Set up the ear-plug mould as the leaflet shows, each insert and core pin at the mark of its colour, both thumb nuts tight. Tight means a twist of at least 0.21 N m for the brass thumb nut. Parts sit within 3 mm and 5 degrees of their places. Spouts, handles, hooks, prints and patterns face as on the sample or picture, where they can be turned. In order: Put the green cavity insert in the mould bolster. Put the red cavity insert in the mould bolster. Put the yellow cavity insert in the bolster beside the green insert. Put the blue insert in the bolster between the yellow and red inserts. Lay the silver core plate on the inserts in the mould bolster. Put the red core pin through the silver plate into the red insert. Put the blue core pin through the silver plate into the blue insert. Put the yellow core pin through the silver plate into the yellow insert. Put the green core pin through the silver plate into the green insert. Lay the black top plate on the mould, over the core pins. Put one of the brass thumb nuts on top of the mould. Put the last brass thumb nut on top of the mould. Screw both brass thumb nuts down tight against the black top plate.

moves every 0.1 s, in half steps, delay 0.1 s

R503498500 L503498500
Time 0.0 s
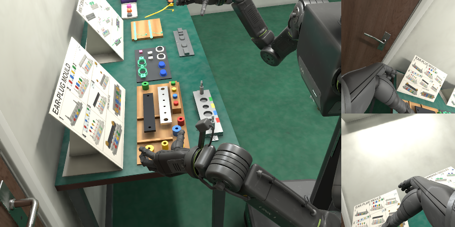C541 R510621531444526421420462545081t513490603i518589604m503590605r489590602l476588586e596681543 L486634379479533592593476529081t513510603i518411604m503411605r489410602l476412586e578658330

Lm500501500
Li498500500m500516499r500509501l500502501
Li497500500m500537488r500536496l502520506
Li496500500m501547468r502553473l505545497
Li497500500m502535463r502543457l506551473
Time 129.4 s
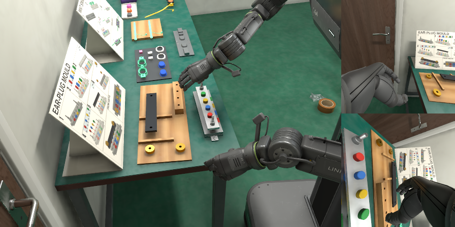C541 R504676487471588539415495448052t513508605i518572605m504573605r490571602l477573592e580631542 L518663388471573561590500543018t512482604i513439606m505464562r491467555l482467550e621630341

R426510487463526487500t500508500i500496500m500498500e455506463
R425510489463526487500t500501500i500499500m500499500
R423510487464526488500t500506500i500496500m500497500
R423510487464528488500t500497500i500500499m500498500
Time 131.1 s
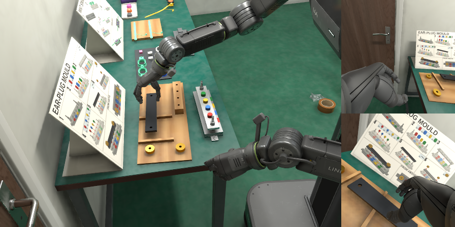C541 R468683479501599486400501494047t512510605i518570605m503569605r490570602l477571592e558631519 L518663388471573561590500543018t512482604i513439606m505464562r491467555l482467550e621630341

R503550500
R503558500501502501500
R503552500501502501500
R503540500
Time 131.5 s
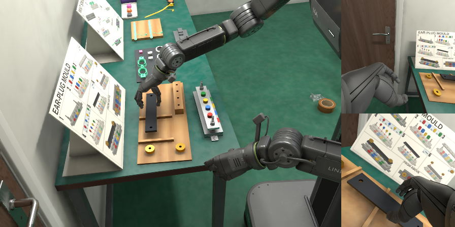C541 R468691478501599487400501495047t512510605i518570605m503569605r490570602l477571592e558632516 L518663388471573561590500543018t512482604i513439606m505464562r491467555l482467550e621630341

R504524501
hold
hold
hold
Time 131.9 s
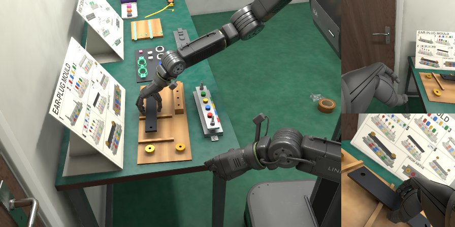C541 R469695478501599487400500496047t512510605i518570605m503569605r490570602l477571592e559633514 L518663388471573561590500543018t512482604i513439606m505464562r491467555l482467550e621630341

hold
Rt500505500i500495500m500495500r500495500l500495500
hold
Ri500495500m500495500r500495500l500495500
Rt500504500i500495500m500495500r500495500l500495500
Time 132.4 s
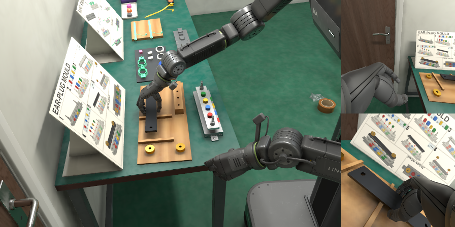C541 R469695478501599487400500496039t512514605i518565605m503565605r490565602l477566592e559633514 L518663388471573561590500543018t512482604i513439606m505464562r491467555l482467550e621630341

Rt500499500i500495500m500499500r500495500l500495500
Rt500504499i500498499m500499499r500494500l500495500
Rt501517497i500493499m500496499r500498499
Rt502529492i500488497m500493498r500497499
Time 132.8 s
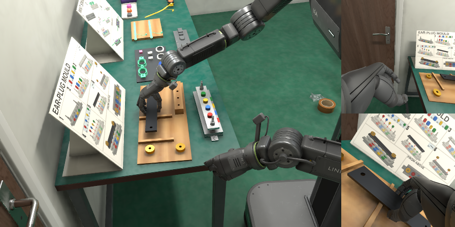C541 R469695479501599487400500496036t513514605i518562605m503563605r489562603l477561592e559633514 L518663388471573561590500543018t512482604i513439606m505464562r491466555l482467550e621630341

R501488501t503531490i500486497m500492498r500496499
R501472501t502531490i499484496m500491497l500499500
R520454500500498500500t502529491i499483496m500490498l500498500
R552444495503496500500t501529491e535506550
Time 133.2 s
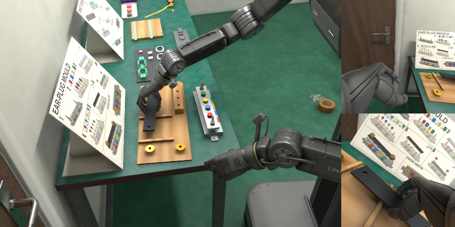C541 R469692479501599487400500496034t514516604i517563605m503563605r489562602l477559592e559633516 L518663388471573561590500543018t512482604i513439606m505464562r491466555l482467550e621630341

R588440493504494501500
R614444491507492501500
R627446489507490501500
R631448488507488501500
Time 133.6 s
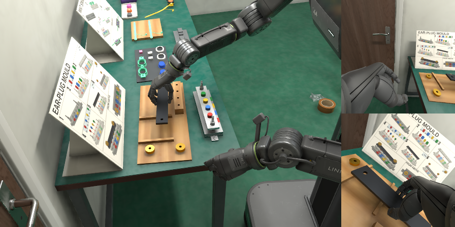C541 R485682477500600491400499492034t514516604i517563605m503562605r489562602l477558592e570635527 L518663388471573561591500543018t512482604i513439606m505464562r491467555l482467550e621630341

R631452488506488500500t500530490m501491497
R630454489506490500500
R613470492504492501500e557496544
R589492497503494500500
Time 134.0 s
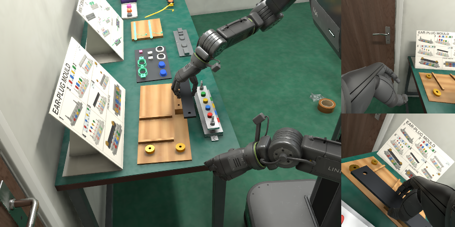C541 R506675475499600494401498486034t513516604i517563605m503562605r489562602l477558592e582636536 L518663388471573562591500543018t512482604i513439606m505464562r491467555l482467550e621630341

R559506499
R533508501
hold
R504500501
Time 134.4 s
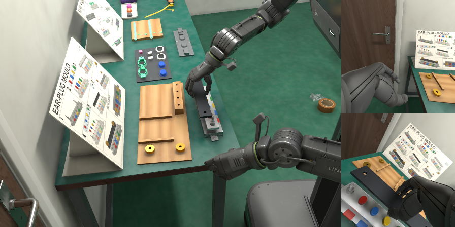C541 R514676475500600495401499484034t513516604i517563605m503562605r489562602l477558592e587636539 L518663388471573561590500543018t512482604i513439606m505464562r491467555l482467550e621630341

Rt499530490r501495499
hold
R503498500
R508500500
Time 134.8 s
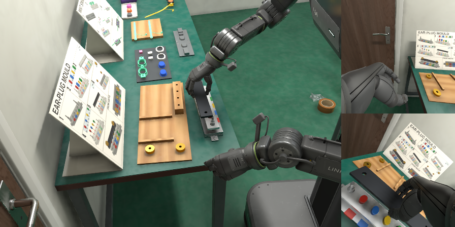C541 R514676475500600495401499484034t512516604i517563605m503562605r489562602l477558592e587635539 L518663388471573561590500543018t512482604i513439606m505464562r491467555l482467550e621630341

R516500501
R523502502500498500500
R530504504
R528504502497498500500
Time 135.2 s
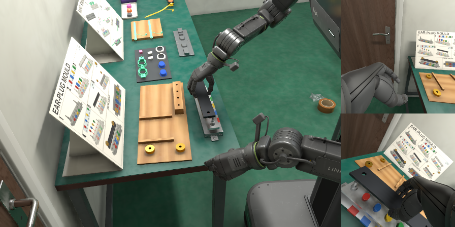C541 R517677475500600495401499484034t512516604i517563605m503563605r489562602l477558592e589635540 L518663388471573561590500543018t512482604i513439606m505464562r491467555l482467550e621630341

R526504502497498500500
hold
hold
R504498501
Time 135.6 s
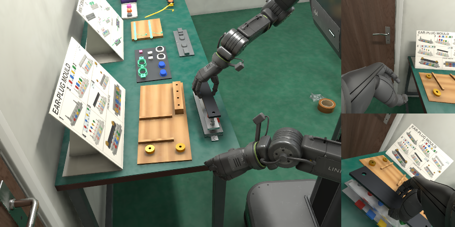C541 R520678476500600494402499483034t512516604i517563605m503563605r489562602l477558592e591635541 L518663388471573561590500543018t512482604i513439606m505464562r491466555l482467550e621630341

hold
hold
R503498500501504501500
R503496497501506501500
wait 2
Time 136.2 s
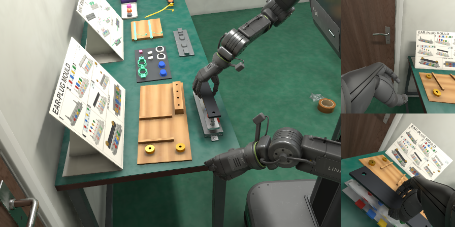C541 R520678476499600494401499485034t512516604i517563605m503563605r489562602l477558592e592636540 L518663388471573561590500543018t512482604i513439606m505464562r491467555l482467550e621630341

hold
hold
R501500501
R501502501
R501506501
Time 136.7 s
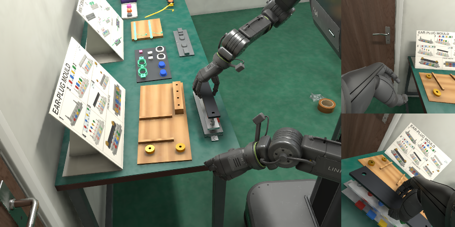C541 R520678475499600494401499485034t512516604i517563605m503563605r489562602l477558592e592636540 L518663388471573561590500543018t512482604i513439606m505464562r491467555l482467550e621630341

R501510501
R501512501
R501512501
hold
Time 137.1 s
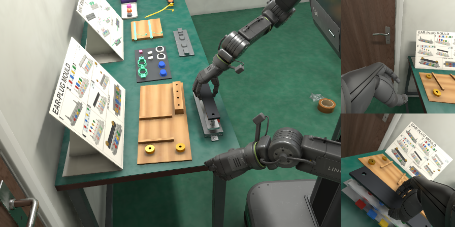C541 R520680476499600494401499485034t512516604i517563605m503563605r489562602l477558592e592636540 L518663388471573561590500543018t512482604i513439606m505464562r491467555l482467550e621630341

hold
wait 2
R503502500500502497500
R503508500
R503514500
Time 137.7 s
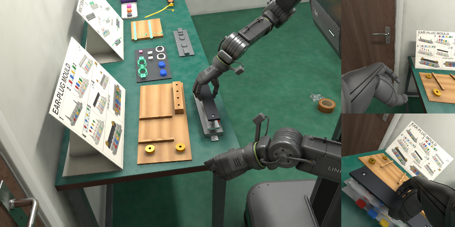C541 R520681476500600494401499486034t512516604i517563605m503563605r489562602l477558592e592636539 L518663388471573561590500543018t512482604i513439606m505464562r491467555l482467550e621630341

R501520501
R501522501
R503518500
R503512500
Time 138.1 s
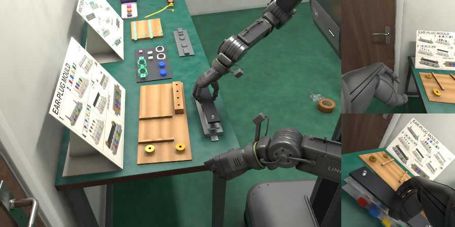C541 R520684476501600495401500486034t512516604i517563605m503563605r489562603l477558592e593637539 L518663388471573561590500543018t512482604i513439606m505464562r491467555l482467550e621630341

Rt501529490m500490496
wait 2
R501500501t501523494i500488498m501492498r500496499
Rt500508499i500496500m500497500r500499500
Rt500499500i500501500m500501500r500501500l500501500
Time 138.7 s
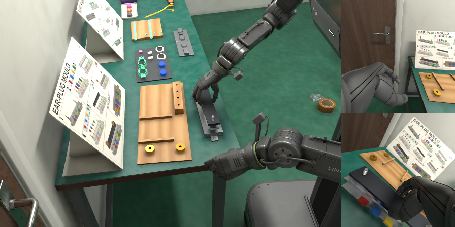C541 R520686476501600494401500486035t512515604i517563606m503563605r489563602l477558592e593637538 L518663388471573561590500543018t512482604i513439606m505464562r491467555l482467550e621630341

Rt500499500i500501500m500501500r500501500l500502500
Rt500499500i500502500m500502500r500502500l500503500
Rt500498500i500502500m500502500r500503500l500503500
Rt500494500i500505500m500505500r500506500l500507500
R503498500l501508500
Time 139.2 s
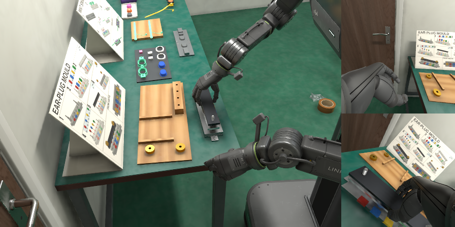C541 R520686476501600495401500486041t512512604i517566606m503565605r489566603l477562592e593637538 L518663388471573561590500543018t512482604i513439606m505464562r491466555l482467550e621630341

Rt500497500
Rt501500500l500505500
R503496500
R501484501t500501500
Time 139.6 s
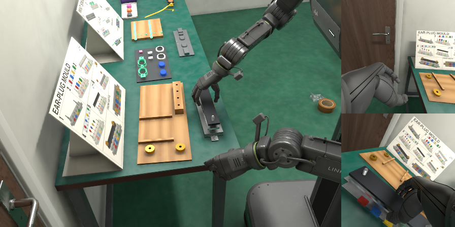C541 R520686475501600495401500486048t513508604i517569606m503569605r489570603l477571592e593637538 L518663388471573561590500543018t512482604i513439606m505464562r491467555l482467550e621630341

R501468501t500501500
R501446501
R501428501
R503428500
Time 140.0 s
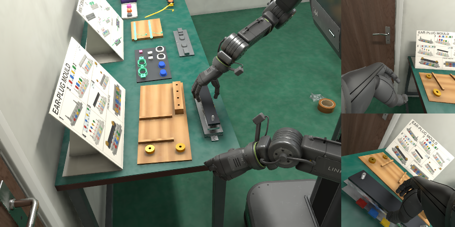C541 R520678476501600495401500486048t513509604i517569606m503569605r489570603l477571592e592636540 L518663388471573561590500543018t512482604i513439606m505464562r491467555l482467550e621630341

R503442500
R503466500
hold
hold
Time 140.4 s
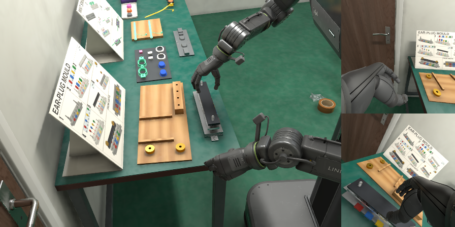C541 R520671475501600494401500486047t513509604i517569606m503569605r489570603l477571592e590635540 L518663388471573561590500543018t512482604i513439606m505464562r491467555l482467550e621630341

R501498501
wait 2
Ri501501500
Rt500496501i501506501m501503501r500495499l500499500
Rt500488501i502512501m501510501r501480490l502485499
Rt500483499i502514499m502516500r502465471l505467487
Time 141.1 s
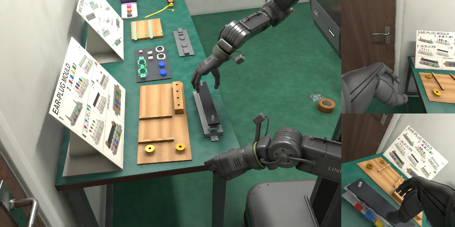C541 R520671476501600495401500486058t513504606i518576607m504573606r490562600l477567592e590635541 L518663388471573561590500543018t512482604i513439606m505464562r491467555l482467550e621630341

Rt500485497i502513497m502516499r502471459l505465469
Rt500491498i501508498m501511499l502479462
Rt500496499l500495475
Rl501500490
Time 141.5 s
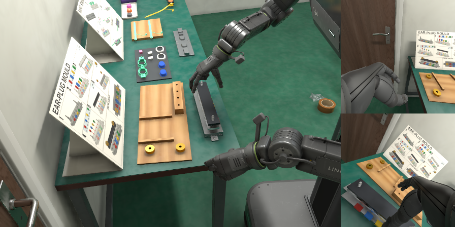C541 R520671476501600495401500486081t512489603i520590604m505589605r491533560l481532554e590635541 L518663388471573561590500543018t512482604i513439606m505464562r491467555l482467550e621630341

Rr500501496l501500496
R496500493500496500500t500505501i500492501m500494500
R487504482501492501500t500511501i500488501m500489500
R472512459501486501500t500511501i500488500m500488500e463506472
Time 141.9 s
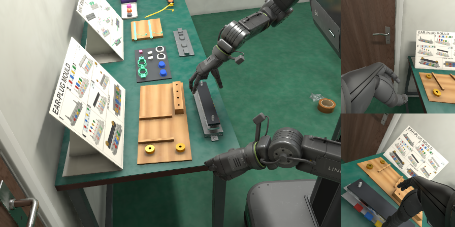C541 R519671475501600495401500484075t513495604i520581606m505584605r491534556l482532551e589635540 L518663388471573561590500543018t512482604i513439606m505464562r491467555l482467550e621630341

R455520437501478501500t500512500i500489500m500488500
R440526418501470501500t500512500i500488500m500488500
R433528408504466501500t500511500i500495500m500489500
R430528402503464503500t500505500i500495500m500495500
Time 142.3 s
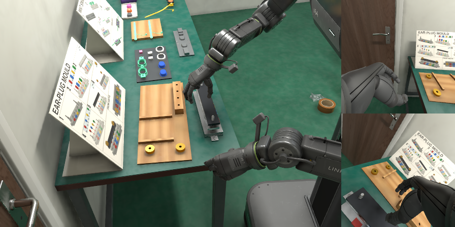C541 R510675463501600497405500470046t513509605i520568605m505569605r491534556l482532551e578637531 L518663388471573561590500543018t512482604i513439606m505464562r491466555l482467550e621630341

R430528402503464503500t500499500i500499500m501500500
R430530402503464503500t500506499i500495499m500497499r500500499l500500499
R432528407503464503500t500501500i500499500m500498500
R439524416503468503500t500507500i500496500m500496500
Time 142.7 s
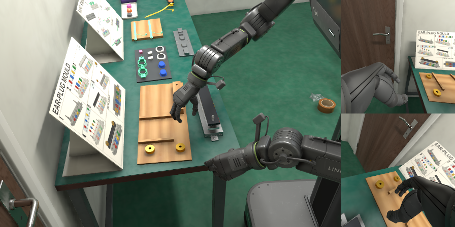C541 R498681446501600499413501451039t513513604i520565605m505565605r492533555l482532550e565636517 L518663388471573561590500543018t512482604i513439606m505464562r491467555l482467550e621630341

R452518434500474503500t500499500i500501500m500500501
R469512457500484503500t500499500i500501500m500501500
R485506478
hold
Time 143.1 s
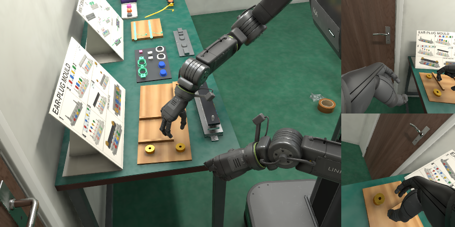C541 R491683437500600500420500441040t513513604i520565605m505565605r492533555l482532550e559634508 L518663388471573561590500543018t512482604i513439606m505464562r491467555l482467550e621630341

hold
hold
hold
R506506497500494500500
R510514493500486500500
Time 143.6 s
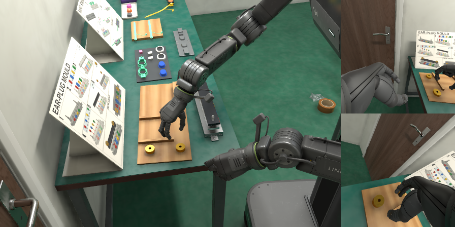C541 R491683437500600500420500440040t513513604i520565605m505566605r492533555l482532550e558634507 L518663388471573561590500543018t512482604i513439606m505464562r491467555l482467550e621630341

R514526486500476500500
R518534481500468500500
R518540478499466499500
R517544480497470500500
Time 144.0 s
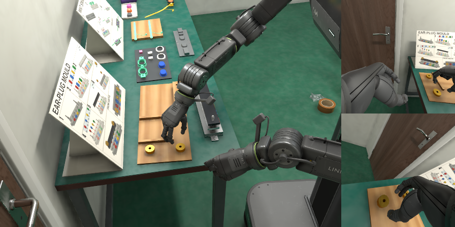C541 R493688434500600500429500430040t513513604i520565605m505566605r492533555l482532550e557633506 L518663388471573561590500543018t512482604i513439606m505464562r491467555l482467550e621630341

R511540488499480501500
R507536496500488500500
R506522500
hold
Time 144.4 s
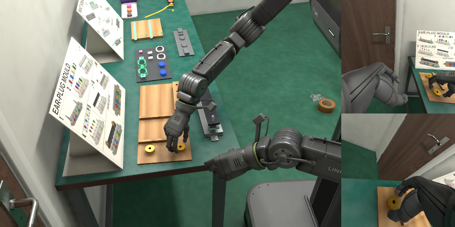C541 R494695432500600500438500422040t513513604i520565605m505566605r492533555l482532550e557633504 L518663388471573561590500543018t512482604i513439606m505464562r491467555l482467550e621630341

hold
R501500501
hold
hold
Li500499500
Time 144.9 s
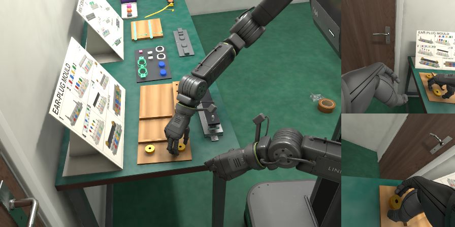C541 R495696432500600500438500421040t513513604i520565605m505566605r492533555l482532550e557633503 L518663388471573561590500543018t512482604i513439606m505464562r491467555l482467550e621630341

Lt500506501i501491501m499499509
Lt500516501i503482501m498488529
Lt500524499i506476499m498463539
Lt501522498i505481498m500452531
Li504490498m502460513
